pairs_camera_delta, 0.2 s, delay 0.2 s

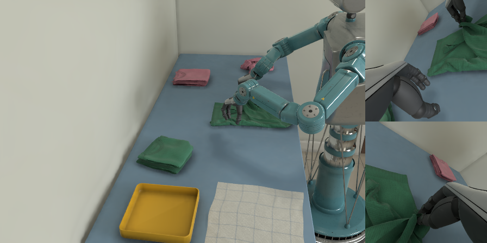R 326 -140 1963, 4 85 52, -64 -37 67, 0, tips 14 38 125, 21 50 125, 4 50 127. L 226 -11 1675, 4 86 52, 57 40 -71, 45, tips 15 -17 124, 21 -77 125, 4 -77 125. Base. Camera 966, -4 -86 -52

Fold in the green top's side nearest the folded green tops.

R: position x=-2 y=-4 z=-8 rotation rx=-0.1 ry=-1.3 rz=-0.8 thumb thumb_x=+6 thumb_y=+39 thumb_z=-20 index index_x=-3 index_y=-22 index_z=-12 middle middle_x=+1 middle_y=-15 middle_z=-8 | L: position x=+0 y=+0 z=+1 rotation rx=-0.1 ry=+0.1 rz=-0.1 grip=-1 thumb thumb_x=+0 thumb_y=+0 thumb_z=+0 index index_x=+0 index_y=+0 index_z=+0 middle middle_x=+0 middle_y=+0 middle_z=+0 | base forward=+0 left=+0 turn_left=+0.0
